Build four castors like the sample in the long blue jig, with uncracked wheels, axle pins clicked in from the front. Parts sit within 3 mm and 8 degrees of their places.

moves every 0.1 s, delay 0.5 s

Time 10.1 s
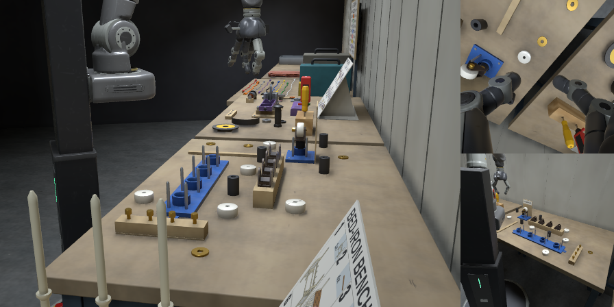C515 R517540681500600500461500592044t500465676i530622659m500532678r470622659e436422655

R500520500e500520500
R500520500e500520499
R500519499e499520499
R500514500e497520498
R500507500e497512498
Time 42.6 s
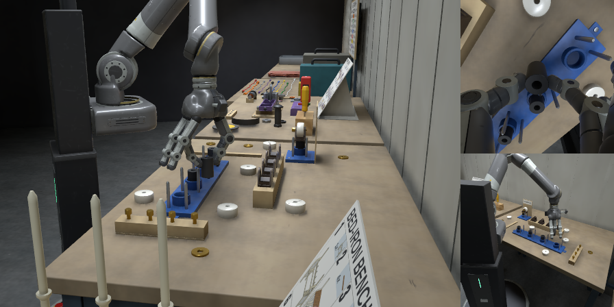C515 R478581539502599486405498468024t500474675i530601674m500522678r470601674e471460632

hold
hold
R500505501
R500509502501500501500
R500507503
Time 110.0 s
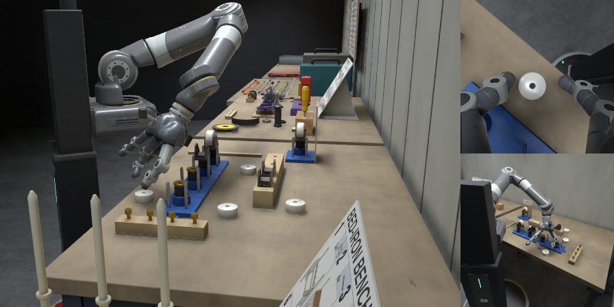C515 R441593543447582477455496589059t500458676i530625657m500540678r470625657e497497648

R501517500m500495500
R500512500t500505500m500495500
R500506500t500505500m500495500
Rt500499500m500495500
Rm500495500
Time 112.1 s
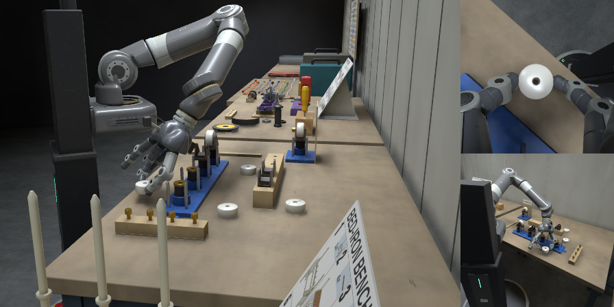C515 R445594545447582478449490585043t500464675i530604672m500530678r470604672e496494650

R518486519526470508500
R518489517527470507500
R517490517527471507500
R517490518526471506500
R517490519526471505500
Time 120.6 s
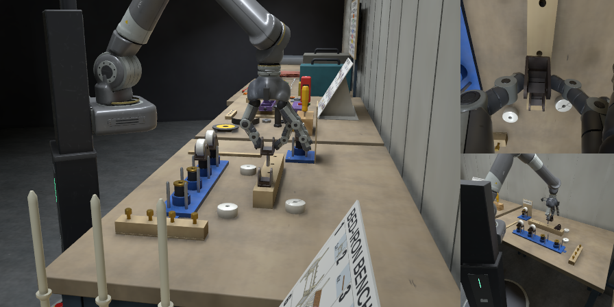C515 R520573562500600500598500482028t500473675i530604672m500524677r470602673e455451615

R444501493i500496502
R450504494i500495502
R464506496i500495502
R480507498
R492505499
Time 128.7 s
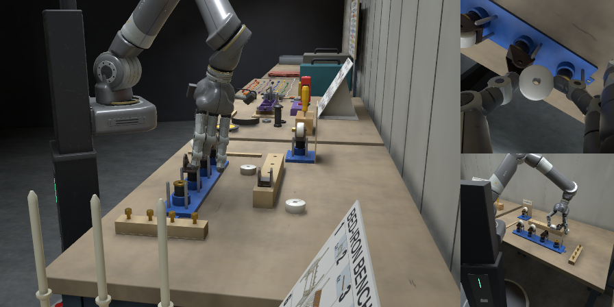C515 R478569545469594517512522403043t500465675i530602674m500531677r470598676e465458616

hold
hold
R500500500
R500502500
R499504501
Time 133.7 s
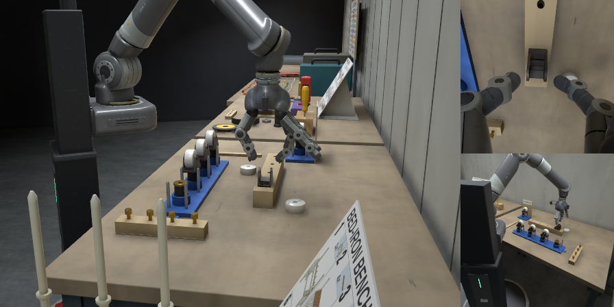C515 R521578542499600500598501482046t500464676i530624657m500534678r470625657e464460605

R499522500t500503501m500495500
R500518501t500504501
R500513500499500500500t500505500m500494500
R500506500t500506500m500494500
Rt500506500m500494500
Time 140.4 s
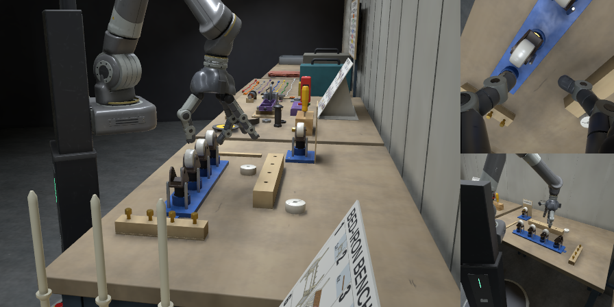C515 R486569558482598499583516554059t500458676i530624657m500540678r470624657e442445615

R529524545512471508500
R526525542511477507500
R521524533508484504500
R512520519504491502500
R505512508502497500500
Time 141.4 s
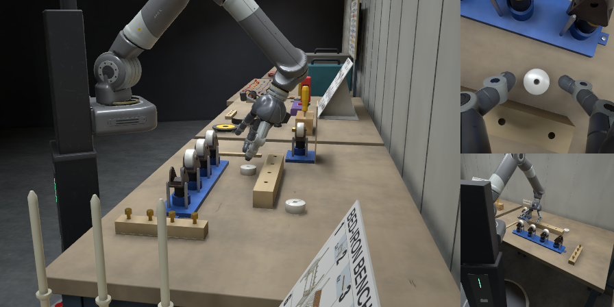C515 R512592600454589498492498600059t500458676i530624657m500540678r470624657e473464617

hold
R500504500
R500511500
R501518500
R501521501
R500519501t500505500m500494500
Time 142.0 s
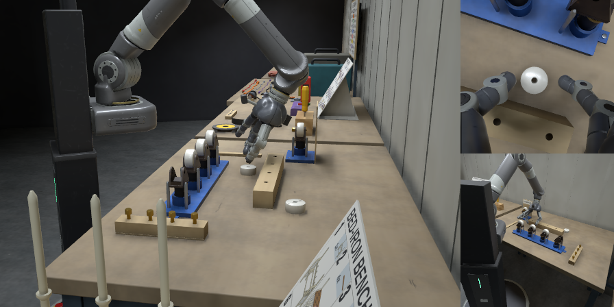C515 R512593600455589499492497600059t500458676i530624657m500540678r470624657e473464617

R500514500
R500508500t500505500
R500504500t500499500m500494500
Rm500494500
Rm500494500
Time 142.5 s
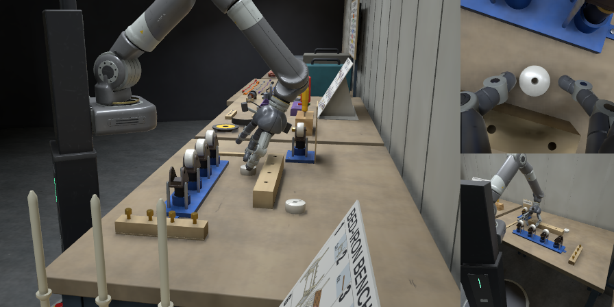C515 R513601601454589499492497600059t500458676i530624657m500540678r470624657e478469616

Rt500505499i500499501m500493498
Rt500514497i500494505m500482494r500497503
Rt500522494i500493506m500471488r500493506
Rt500524493i500492506m500469487r500491508
Rt500524493i500492506m500468487r500492506
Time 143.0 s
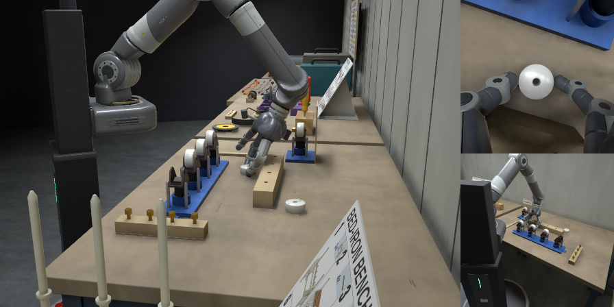C515 R513604601455589499492497600048t500461676i530624657m500532679r470624657e479470616

R500497501i500492506m500468488r500491506
R500492500i500492505r500494504
R499485498500501500500i500492505
R497479495499503500500i500492505r500502499
R492472486495511501500i500492505
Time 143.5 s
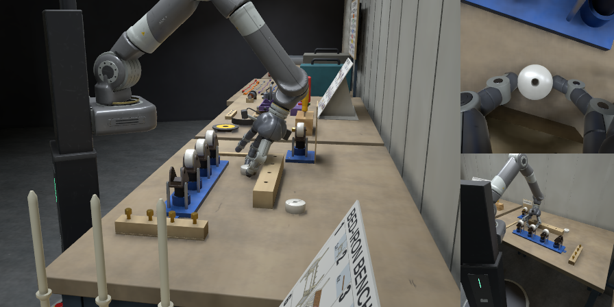C515 R513604600455589499492498600043t500463675i530617663m500529677r470617663e479470616

R484466475490522503500i500492504
R481466467486529504500i500493503
R480470466484533504500i500495502
R481474467482534505500i500496502
R482478469482534506500
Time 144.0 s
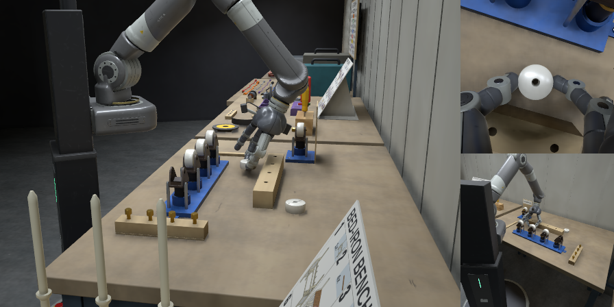C515 R512596599455589499496499600043t500464675i530604671m500530678r470605672e474465616

R484482471482533506500
R484486472481533506500
R484489473480533506500
R485490474480532506500
R485492474480531506500
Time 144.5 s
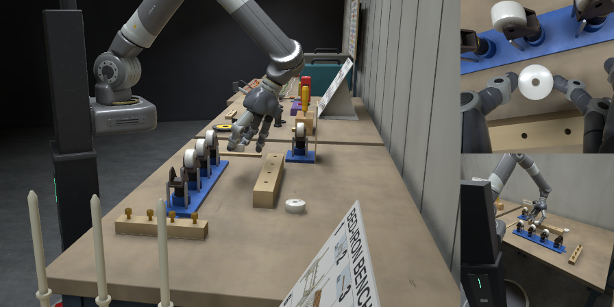C515 R502580581449586502551528582043t500464675i530595676m500530678r470607671e468459616

R484493474480531507500e511510501
R485493474479531507500e513511500
R486494475478531507500
R484493474478531507500
R483493473478530508500
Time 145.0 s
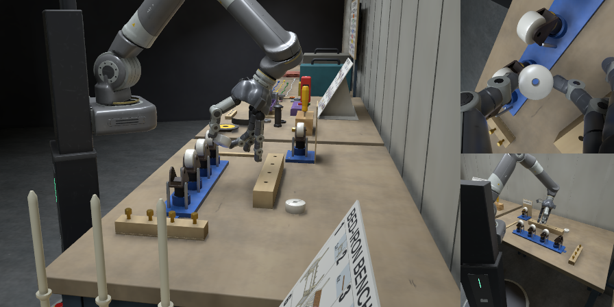C515 R493573566443582505581554521043t500464675i530594676m500530678r470607671e470461615

R484495472477530508500
R484498472476529508500
R483500471476529508500
R482502469476528508500
R480503467477527508500
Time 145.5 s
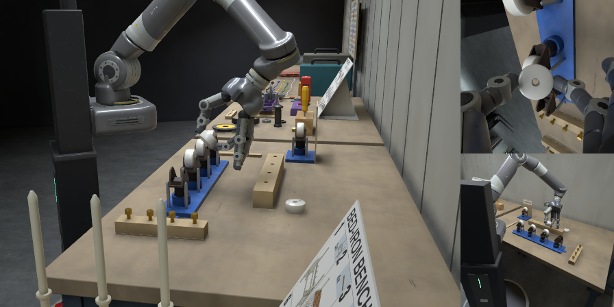C515 R484569552438578509565558450043t500464675i530594677m500530678r470608671e476468614

R480504466477526508500
R482505471481520507500
R488508481488512505500
R494507490494506502500
R498503496
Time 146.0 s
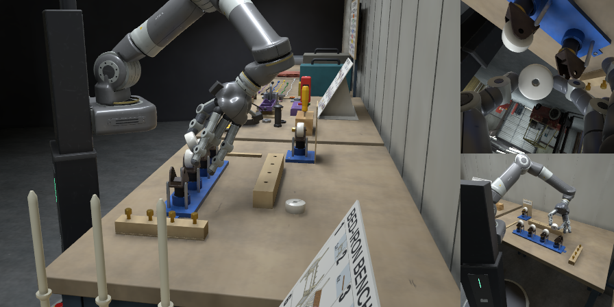C515 R475569535432572512515530406043t500464675i530594677m500530678r470608671e484479608

hold
hold
hold
hold
R499503501
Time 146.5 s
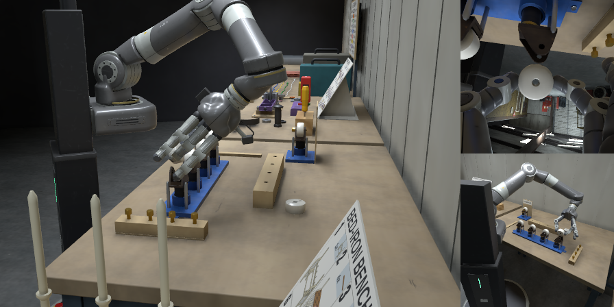C515 R468572524429569514486505401043t500464675i530594677m500530678r470608671e487488602

R498506501
R498507501
R499507501500500502500
R501508500500500506500
R504509499501499511500
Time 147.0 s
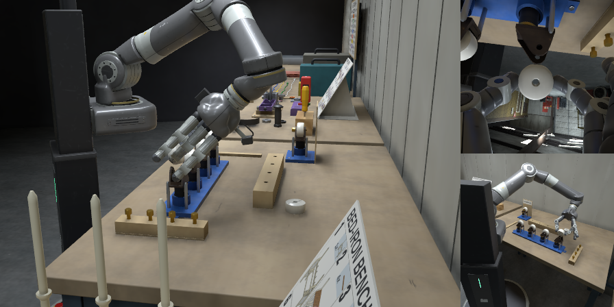C515 R468572524429569513487505401043t500464675i530594677m500530678r470608671e487488602

R504510499503500513500
R504510500503500514500
R503510499502500512500
R503511500502500509500
R501512500502500505500
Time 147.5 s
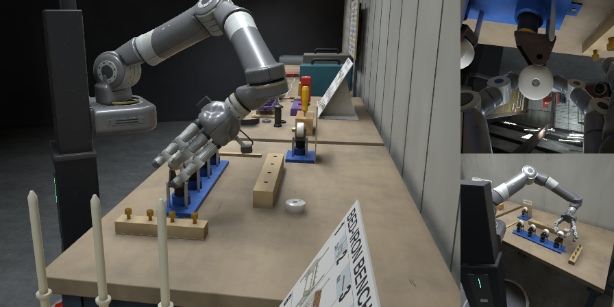C515 R468577524423563513487505401043t500464675i530594677m500530678r470608671e491495601

R500512500501500503500t500517496m500475492
R500507500t500506499m500491498
R500503500t500499500m500501500
Rt500498500m500502500
Rt500497500m500502500
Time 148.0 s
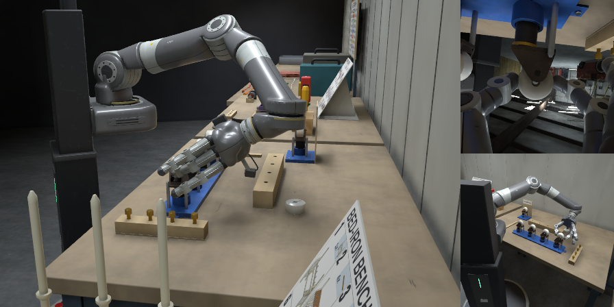C515 R470582524413547516486506401043t500464675i530594677m500530678r470608671e495510596

Rt500496500m500503500
Rt500495500i500515492m500507499r500508494
Rt500497500i500517491m500506499r500507495
Rt500500501i500517490m500503500r500513490
R500498500i500516489
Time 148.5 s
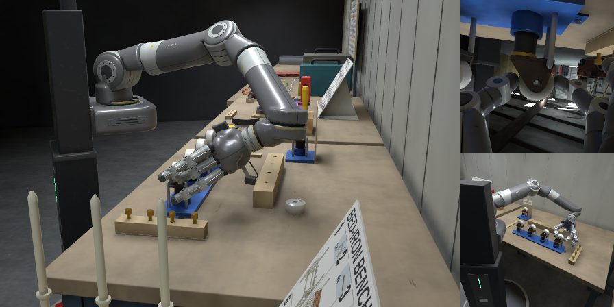C515 R470584524412545516485506401048t500462675i530594677m500533678r470608671e495512596

R500492500i500513490r500506495
R500486500i500510492r500505495
R500482501r500505496
R500480501
R500477500
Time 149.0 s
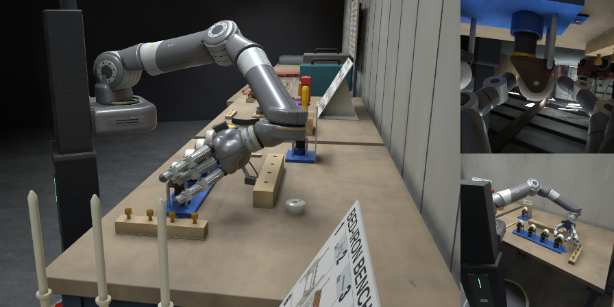C515 R470584524412545516485506401057t500459676i530614665m500539678r470618663e495512596

R500476500
R500478500
R500483500
R500491500
hold
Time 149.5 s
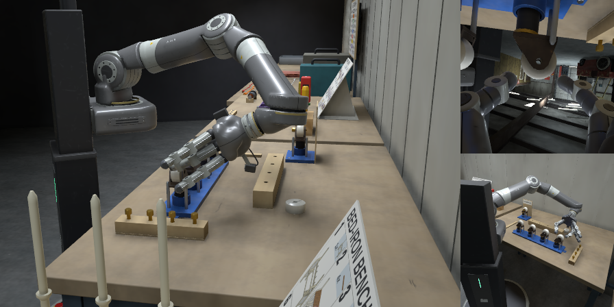C515 R470574524412546516486506401056t500459676i530625657m500539678r470625657e494506598

R500500500
hold
B500500499
B500500491
B500500475
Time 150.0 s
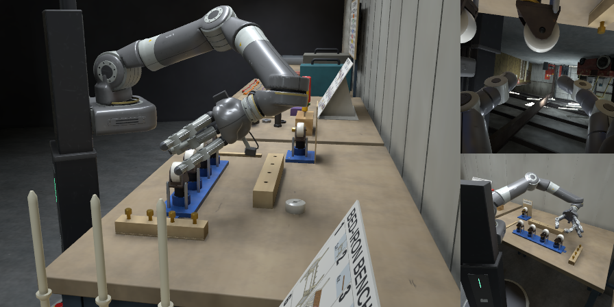C515 R470567524412546516485506401056t500459676i530625657m500539678r470625657e493502598

B500500459
R498500499 B500500446
B500500437
B500500434
R499500500 B500500437
B500500444
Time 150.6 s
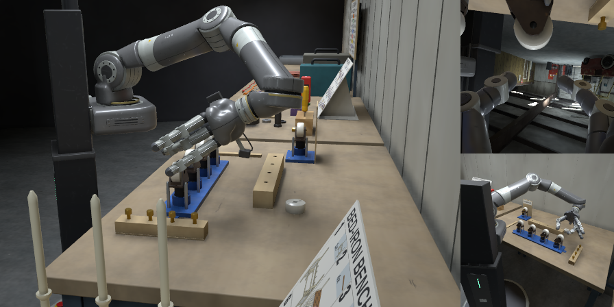C515 R462567519414545522479506402056t500459676i530625657m500539678r470625657e491503592

B500500457
B500500473
R502500501 B499500488
B493500493
B482500489
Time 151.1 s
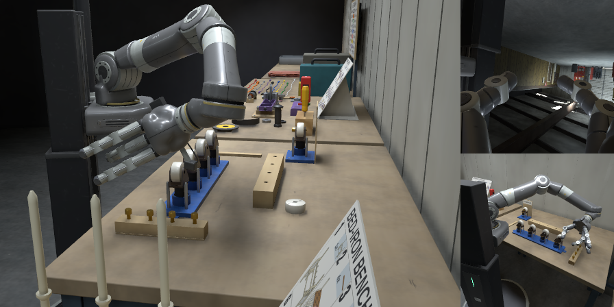C515 R434567506421545541456506410056t500459676i530625657m500539678r470625657e479502570

R498499500 B470501479
B459501471
R497500500 B451502465
B444502460
B439502457
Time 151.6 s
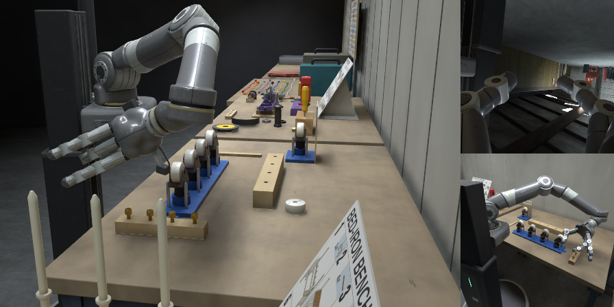C515 R424567504424545546451506413056t500459676i530625657m500539678r470625657e472502565

B436503455
R500499500 B436503454
B438502458
B443502461
R501500501 B451502464
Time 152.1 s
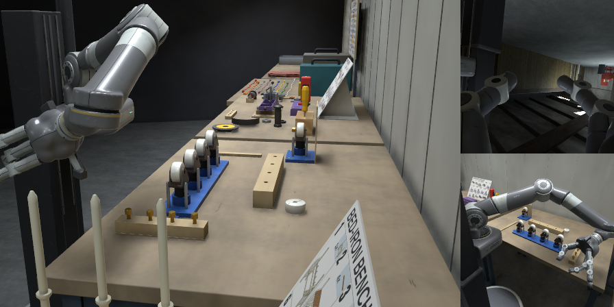C515 R378567502431545556439506421056t500459676i530625657m500539678r470625657e435502555

B460501471
B470501480
B481501487
R503500500
hold
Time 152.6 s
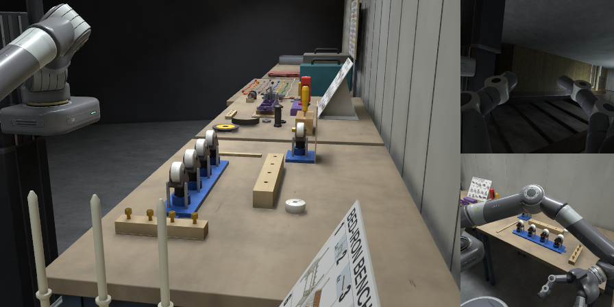C515 R325567507441546567427506432056t500459676i530625657m500539678r470625657e390503551

hold
hold
R500499500t500501500m500499500 B500500500
R510495499499500498500t500510500m500491500
R522491497498500495500t500513500m500488500
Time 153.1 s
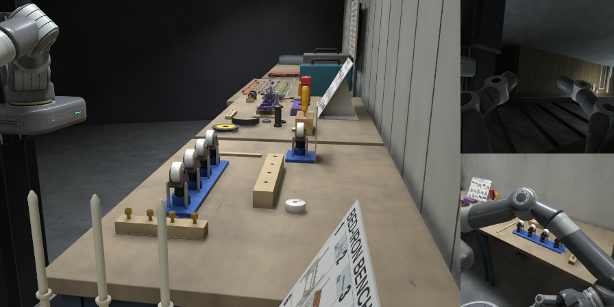C515 R312567510444546569424506435056t500459676i530625657m500539678r470625657e378502551

R537491495496500490500t500512500m500488500
R551494493494500486500t500506498i500499501m500492498r500498501
R558497492493499483500t500503500i500500499m500497500r500500499
R560499493492499480500t500506498i500499501m500493498r500499501
R560501493491499478500t500512497i500495504m500483495r500496503
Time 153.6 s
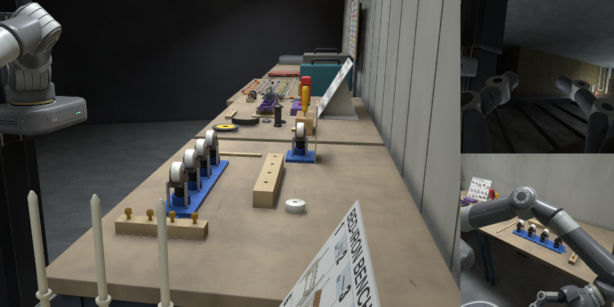C515 R317565509445548568425508434043t500466676i530625657m500532678r470625657e379500552

R560502492489499477500t500502500i500501500m500497500r500501500
R559504492488498476500t500497501m500506502
R559504493488498476500t500494502
R559505493487498475500e505479519
R559506492485497475500
